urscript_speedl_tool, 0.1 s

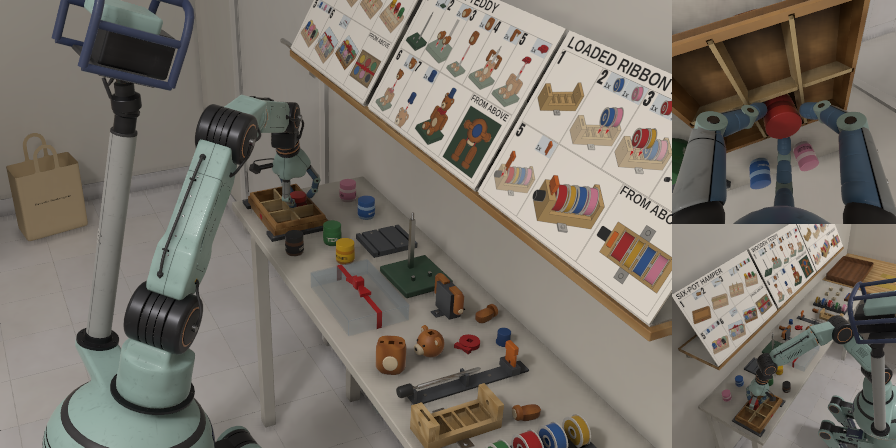R -102 1013 1977, 11 96 27, 33 -29 90, 45, tips 0 -31 147, 25 14 146, -27 16 147. Base. Camera 1065, 0 48 87, 100 0 0

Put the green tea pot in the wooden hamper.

speedl(in_tool([0.002, 0.003, -0.041, 0.00, 0.00, 0.00]), a=5)
rq_move(173)
set_thumb([0.000, 0.000, 0.000])
set_index([0.000, 0.000, 0.000])
set_middle([0.000, 0.000, 0.000])
set_base([0.000, 0.000, 0.00])
